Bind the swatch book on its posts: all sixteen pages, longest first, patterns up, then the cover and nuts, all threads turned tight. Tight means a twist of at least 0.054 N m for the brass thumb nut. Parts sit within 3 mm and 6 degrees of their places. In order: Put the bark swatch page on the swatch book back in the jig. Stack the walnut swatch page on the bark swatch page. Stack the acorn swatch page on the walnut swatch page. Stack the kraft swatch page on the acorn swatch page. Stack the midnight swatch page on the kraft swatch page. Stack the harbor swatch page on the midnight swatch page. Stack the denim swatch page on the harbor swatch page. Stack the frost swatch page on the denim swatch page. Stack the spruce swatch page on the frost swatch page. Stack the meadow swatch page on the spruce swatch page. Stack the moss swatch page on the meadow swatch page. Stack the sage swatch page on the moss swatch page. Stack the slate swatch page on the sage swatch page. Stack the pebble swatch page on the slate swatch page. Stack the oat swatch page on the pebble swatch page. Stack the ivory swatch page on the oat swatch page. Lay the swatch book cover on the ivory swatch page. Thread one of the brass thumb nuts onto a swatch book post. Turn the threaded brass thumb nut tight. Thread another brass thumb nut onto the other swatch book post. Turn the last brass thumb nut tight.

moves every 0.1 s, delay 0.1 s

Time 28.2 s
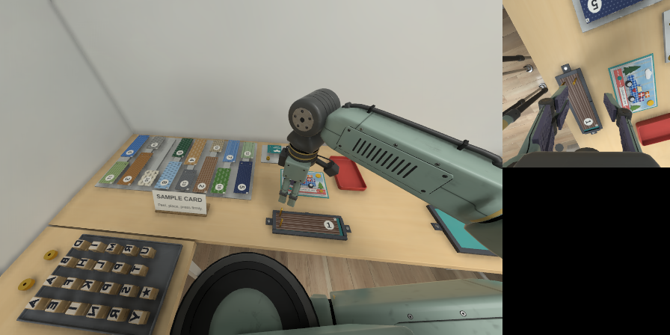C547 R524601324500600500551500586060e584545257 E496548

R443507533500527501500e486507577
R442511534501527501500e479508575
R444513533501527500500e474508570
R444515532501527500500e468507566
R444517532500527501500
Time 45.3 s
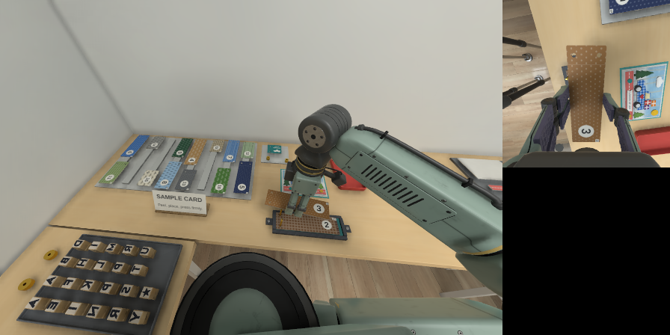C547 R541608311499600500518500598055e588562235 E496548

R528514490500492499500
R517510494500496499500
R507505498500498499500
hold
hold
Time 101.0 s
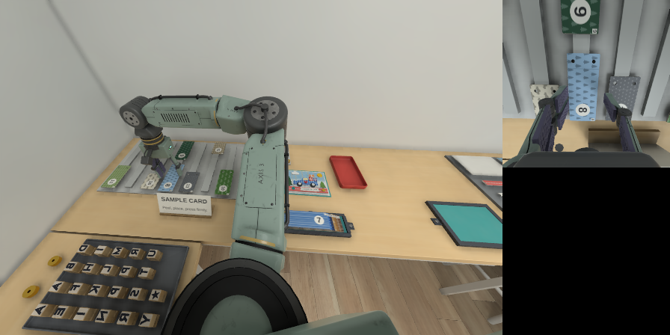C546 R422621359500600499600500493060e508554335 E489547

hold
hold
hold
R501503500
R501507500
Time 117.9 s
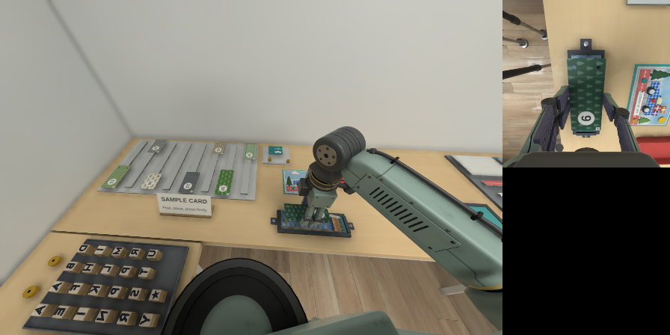C546 R542614313500600501507499600055e586565235 E489547

R499502500
R500503500
R500505500e500500498
R500507500e500500498
R500511500
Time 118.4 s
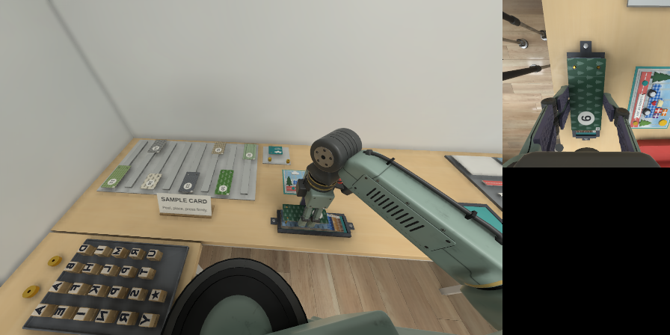C546 R541615313500600501507499600055e586565235 E489547

R500514500
R500514500
R500511500
R500506500
R500503500500500500510
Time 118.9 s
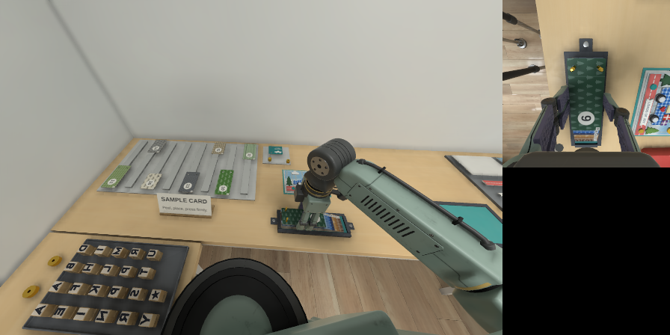C546 R541621313500600501507499600055e586569235 E489547

R500501500500500500505
hold
hold
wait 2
R500495500
R499488501
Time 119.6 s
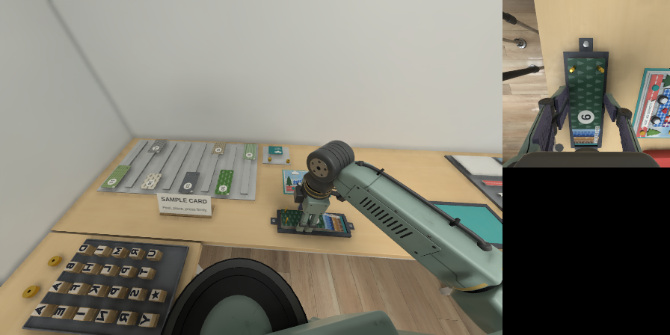C546 R541622313500600501507499600060e586569235 E489547

R496476503500503500500e499485506
R490467506500507500500e498476512
R480463512500514500500e497468524
R470467519500520500500e495464535
R460475525499526500500e492460545
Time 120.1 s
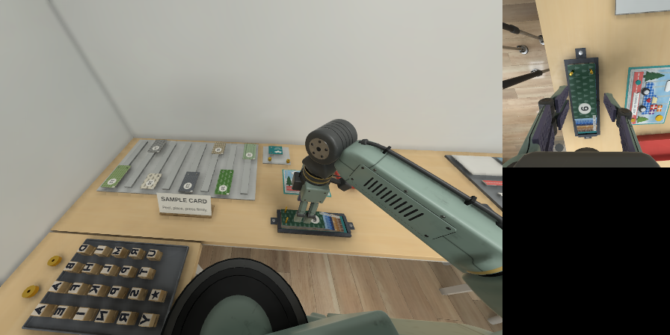C546 R533606318501600501526499597060e585556245 E489547

R454484528499530501500e487463551
R451492530500533501500e487478558
R452499529501533500500e487495561
R451505530501533500500e484502564
R451509530500533501500e481508563
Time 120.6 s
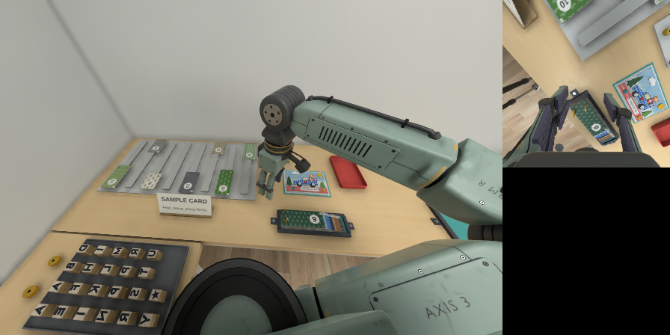C546 R511601331501600500570499572060e577545275 E489547

R452515530500533501500e476505559
R452521529501533501500e474512557
R452527529501533500500e471513554
R455531528501530501500e469509546
R463531524501525501500
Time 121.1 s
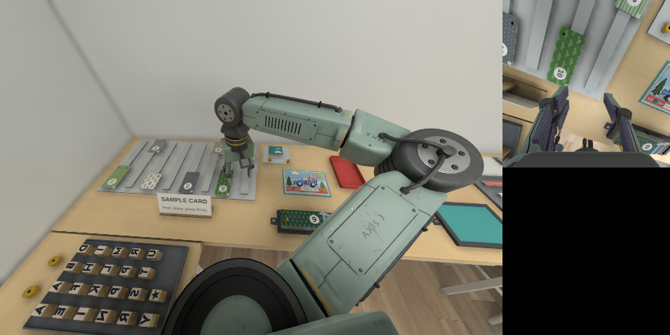C546 R484613348501600499599500517060e563550304 E489547

R470528519501521500500
R480521512501514500500
R489513508501508501500
R496506503
hold
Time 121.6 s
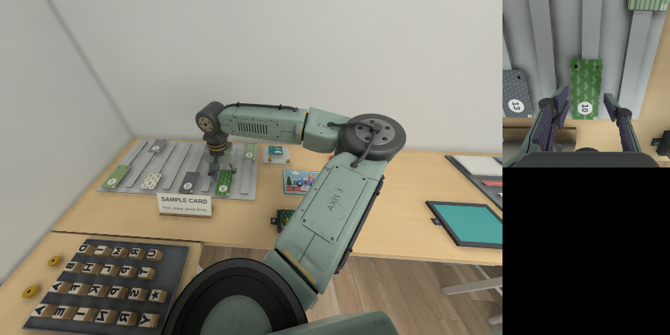C546 R475622354500600500600500494060e555552314 E489547

R500501500500500500500
hold
hold
R500502500500501500500
R501505501
R501507501500501500500
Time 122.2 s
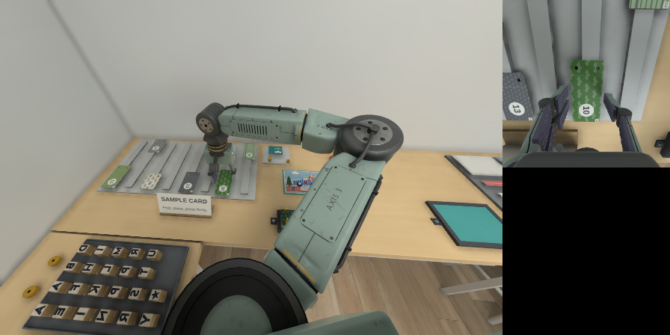C546 R474623354500600500600500493060e555553314 E489547

R501507500
R500507500
R500505500
R500504500
hold
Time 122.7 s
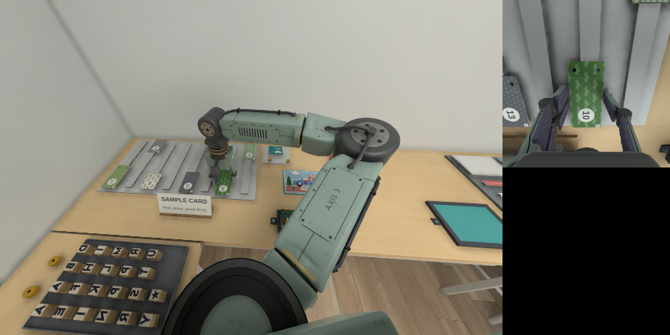C546 R475626354500600500600500492060e555554314 E489547

R500501500
R500500500500500500488
hold
hold
hold
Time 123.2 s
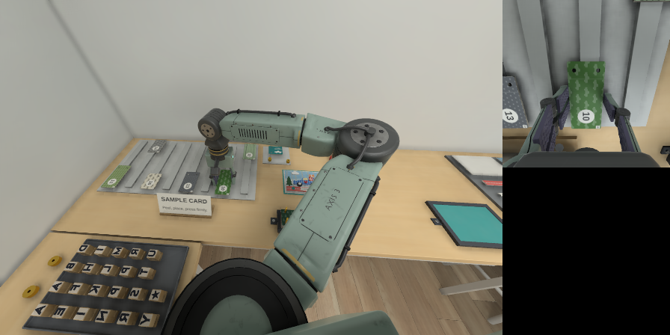C546 R475627354500600500600500492055e555555314 E489547

hold
R500500500500500500492
hold
hold
R500494500
R501487499e501491496
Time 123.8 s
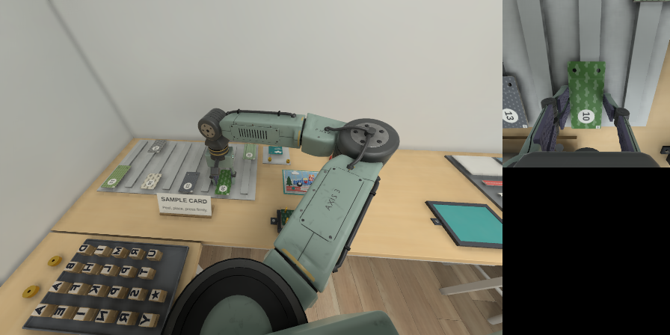C546 R475626354500600500600500492055e555554314 E489547

R504474498500498500500e502485492
R509464495500494500500e506483487
R519458490500488500500e515485479
R530456483500482500500e523490471
R541464476500475500500e531498462
